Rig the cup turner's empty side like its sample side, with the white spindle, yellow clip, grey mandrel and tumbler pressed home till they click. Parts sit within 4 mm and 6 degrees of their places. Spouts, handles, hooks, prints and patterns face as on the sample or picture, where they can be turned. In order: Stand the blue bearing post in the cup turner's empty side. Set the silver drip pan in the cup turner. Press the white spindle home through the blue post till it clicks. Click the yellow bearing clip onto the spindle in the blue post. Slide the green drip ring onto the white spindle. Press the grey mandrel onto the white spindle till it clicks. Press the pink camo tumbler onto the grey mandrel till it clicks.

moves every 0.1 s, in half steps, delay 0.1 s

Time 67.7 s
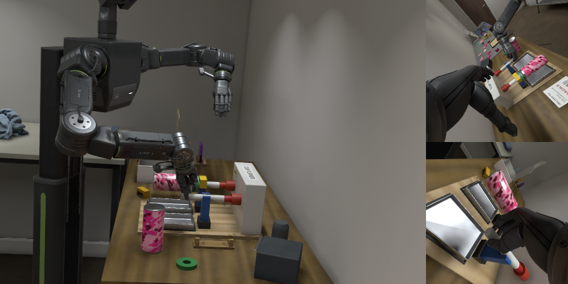C512 R492627633529596503489500599017t515525604i520554605m505553605r492536547l482535543e418574579 L511572707497600501491499600080t512521598i518401598m503400600r489400596l477404580e485529799

R494482500t500499500i499502500m501502500
R486464501t499494500i499506500m501505500r500499501l500500501
R478444504500498498500t498490500i500510500m500510500r500500503l500499503
R473426518500490496500t498486500i500514500m500514500r500499503
R471416538502482496500t498485500i500516500m499516500r500499506l501498503
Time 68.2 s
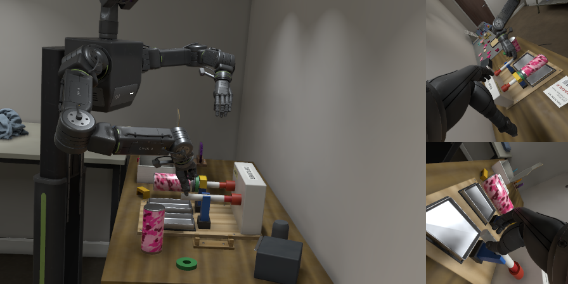C512 R491622633530595503489500599030t515518605i519561605m506560606r492535548l482534544e416571578 L511572707497600501491499600080t512521598i518401598m503400600r489400596l477404580e485529799

R469420569504474494500t499485500i500515500m500515500l501499503
R471436593503468492500i500509500r500499504l501499502
R471456613505464488500i500503500
R469474619505462488500l500500501
R462492621507462487500
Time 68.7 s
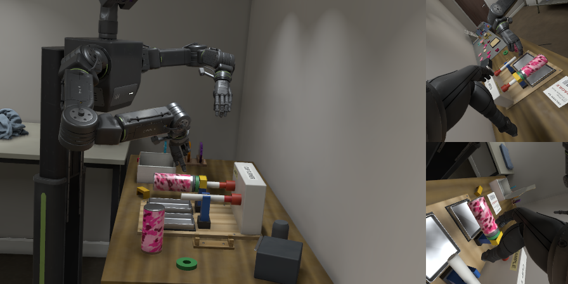C512 R485606648534593511470500595068t513500605i520580606m506580606r492534555l483532548e420570578 L511572707497600501491499600080t512521598i518401598m503400600r489400596l477404580e485529799

R453508618507462487500l500500501
R443524611509464487500e529542540
R434536602509468487500
R423548588507474489500
R414556577505480492500
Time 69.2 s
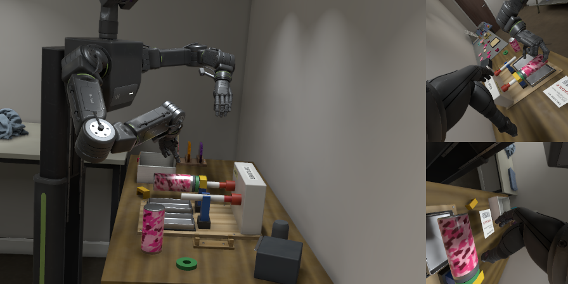C512 R474609674538589525445500583068t513499605i520580606m506580606r492534555l482532550e429580587 L511572707497600501491499600080t512521598i518401598m503400600r489400596l477404580e485529799

R407564564
R406570556
R410578549
R417584547
R437588543
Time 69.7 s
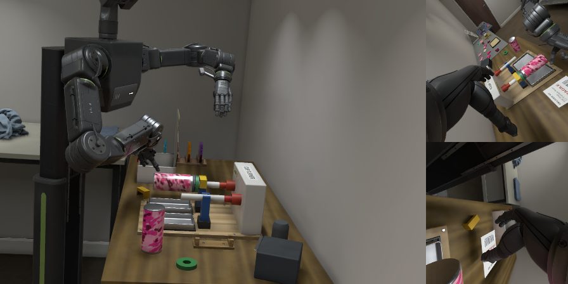C512 R455623689539587531438501578068t513499605i520580606m506580606r492534555l482532550e421590594 L511572707497600500491499600080t512521598i518401598m503400600r489400596l477404580e485529799

R459584537
R480564528
R495540514
R500518506
hold
